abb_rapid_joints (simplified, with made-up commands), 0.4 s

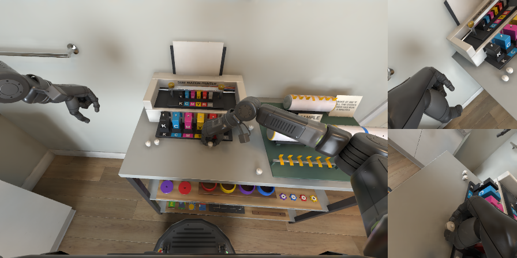R joints 63 38 -76 96 89 -57 -38, 437 -68 20, 0 0 -100, 7 100 0, 8, tips 15 31 124, 16 63 125, 7 44 73, -10 40 65, -21 39 58. L joints 44 75 -31 117 74 -71 20, 442 343 192, 0 -1 -100, -96 27 -1, 21, tips 15 -22 124, 15 -72 126, 7 -44 74, -10 -40 66, -21 -39 59. Torso joints 319. Base. Head 0 50. Camera 79 2 565, 62 0 -78, 0 -100 0
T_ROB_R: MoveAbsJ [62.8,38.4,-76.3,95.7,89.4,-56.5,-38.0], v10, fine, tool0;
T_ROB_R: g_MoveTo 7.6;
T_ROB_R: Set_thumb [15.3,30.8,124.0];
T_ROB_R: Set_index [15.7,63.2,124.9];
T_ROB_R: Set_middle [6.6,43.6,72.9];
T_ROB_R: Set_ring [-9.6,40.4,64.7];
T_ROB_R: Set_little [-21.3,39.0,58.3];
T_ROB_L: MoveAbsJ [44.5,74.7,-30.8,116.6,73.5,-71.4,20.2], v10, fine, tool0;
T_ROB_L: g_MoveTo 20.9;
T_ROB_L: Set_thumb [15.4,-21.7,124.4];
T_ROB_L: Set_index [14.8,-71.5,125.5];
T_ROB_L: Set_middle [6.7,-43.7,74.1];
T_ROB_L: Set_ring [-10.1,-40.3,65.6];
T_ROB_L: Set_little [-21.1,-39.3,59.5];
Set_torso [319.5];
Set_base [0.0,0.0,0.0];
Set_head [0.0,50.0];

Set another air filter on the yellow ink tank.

T_ROB_R: MoveAbsJ [65.3,39.6,-75.1,99.1,89.0,-58.4,-33.3], v80, fine, tool0;
T_ROB_R: g_MoveTo 0.0;
T_ROB_R: Set_thumb [16.1,42.1,120.8];
T_ROB_R: Set_index [16.4,53.1,121.9];
T_ROB_R: Set_middle [6.6,44.0,68.5];
T_ROB_R: Set_ring [-9.6,40.0,60.4];
T_ROB_R: Set_little [-20.2,40.0,54.0];
T_ROB_L: g_MoveTo 20.6;
T_ROB_L: Set_thumb [15.6,-21.6,124.5];
T_ROB_L: Set_index [14.8,-71.3,125.5];
T_ROB_L: Set_middle [6.6,-43.9,74.2];
T_ROB_L: Set_ring [-10.2,-40.5,65.2];
T_ROB_L: Set_little [-21.5,-39.3,59.6];
